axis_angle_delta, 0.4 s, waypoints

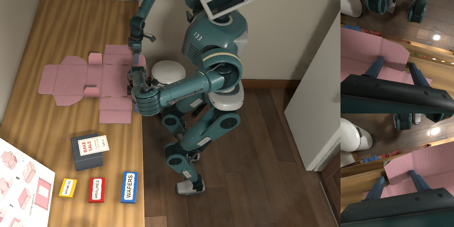R 360 -251 17, 1 6 -100, -1 100 6, 70. L 361 83 16, 0 -7 -100, 0 100 -7, 70. Base. Camera 391 1154 1227, -12 -64 -76, -99 7 10

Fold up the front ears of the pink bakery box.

right position: 0.0 0.9 0.0
left position: 0.0 -0.8 0.0; rotation: -0.39 0.16 -0.91 0.2
base: 0.0 0.0 0.0
